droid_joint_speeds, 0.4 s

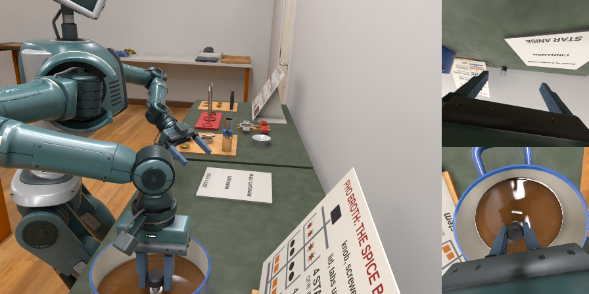R joints 82 128 -96 119 -93 77 104, 161 -553 105, -1 -1 -100, -92 39 1, 31. L joints 74 35 -107 131 4 -46 74, 366 -52 116, 48 -72 -50, 83 56 1, 108. Torso joints 386. Base. Camera 100 -1020 531, 32 88 -36, 95 -32 4

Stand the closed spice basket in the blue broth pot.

[0.00, -0.01, -0.01, -0.01, 0.00, -0.01, -0.02, 0.57, 0.00, 0.00, 0.00, 0.00, 0.00, 0.00, 0.00, 0.02, 0.000, 0.000, 0.000, 0.000]
